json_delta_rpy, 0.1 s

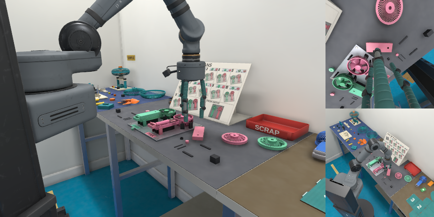R 471 -232 81, 1 1 -100, -58 -81 -1, 69. Base. Camera -266 -448 319, 88 39 -26, 40 -92 -3

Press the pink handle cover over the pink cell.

{"arm": {"position": {"x": -1.1, "y": -7.3, "z": -11.2}, "rotation": {"roll": -0.3, "pitch": -0.1, "yaw": -4.1}}}
